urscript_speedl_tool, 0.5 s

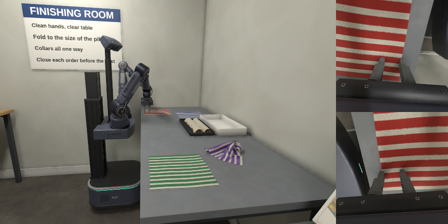R -193 386 1660, 0 100 0, 99 0 15, 33. L -215 387 1808, 0 100 0, -99 0 -15, 31. Base. Camera 401, 0 22 97, 100 -1 0

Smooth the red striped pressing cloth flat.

speedl(in_tool([0.001, 0.000, 0.004, 0.00, 0.00, 0.00]), a=5) # right
rq_move(185) # right
speedl(in_tool([-0.001, 0.001, 0.002, 0.00, 0.00, 0.00]), a=5) # left
rq_move(182) # left
set_base([0.000, 0.000, 0.000])
